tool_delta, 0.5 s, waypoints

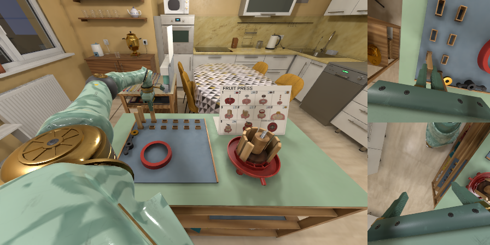R 413 185 -91, 0 100 0, -65 0 76, 110. L -209 439 665, 0 100 0, -1 0 -100, 11. Base. Head 50 40. Camera 563, 0 64 77, 100 0 0

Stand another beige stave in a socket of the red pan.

R500500500 L536522454500500497489 B500500500
